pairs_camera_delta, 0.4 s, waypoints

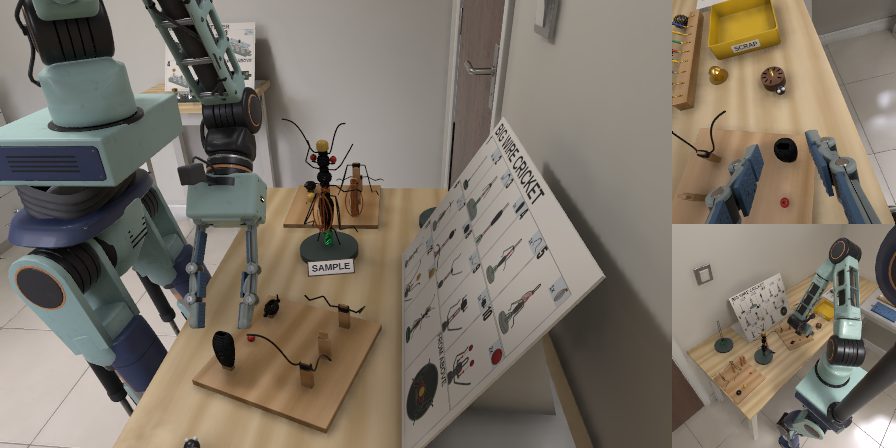R -150 116 619, -1 98 -19, -100 1 9, 51. Base. Camera 489, -5 -87 -49

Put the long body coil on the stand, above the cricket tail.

position x=+1 y=+27 z=+4 rotation rx=+0.0 ry=-0.1 rz=-0.1
